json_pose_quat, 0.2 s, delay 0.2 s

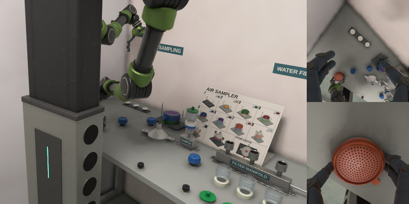R 293 256 23, 0 0 -100, 58 -82 0, 99, tips 0 -58 146, 12 58 147, -12 58 147. L 746 306 393, 0 0 -100, 46 -89 0, 96, tips 0 57 145, 12 -56 147, -12 -56 147. Base. Camera -649 -621 582, 83 46 -30, 51 -86 9
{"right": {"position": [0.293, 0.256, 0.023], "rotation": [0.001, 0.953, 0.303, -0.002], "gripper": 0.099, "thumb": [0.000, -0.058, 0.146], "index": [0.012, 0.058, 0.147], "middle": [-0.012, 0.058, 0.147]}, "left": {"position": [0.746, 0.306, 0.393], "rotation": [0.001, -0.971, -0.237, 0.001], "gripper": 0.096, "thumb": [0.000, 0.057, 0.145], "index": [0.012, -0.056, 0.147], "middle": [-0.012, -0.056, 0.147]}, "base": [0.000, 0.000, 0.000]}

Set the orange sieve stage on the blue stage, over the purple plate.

{"right": {"position": [0.314, 0.240, 0.069], "rotation": [0.000, 0.973, 0.232, -0.003], "gripper": 0.084, "thumb": [0.000, -0.041, 0.147], "index": [0.012, 0.042, 0.148], "middle": [-0.012, 0.042, 0.148]}, "left": {"position": [0.746, 0.306, 0.394], "gripper": 0.097, "thumb": [0.000, 0.058, 0.145], "index": [0.012, -0.057, 0.147]}}
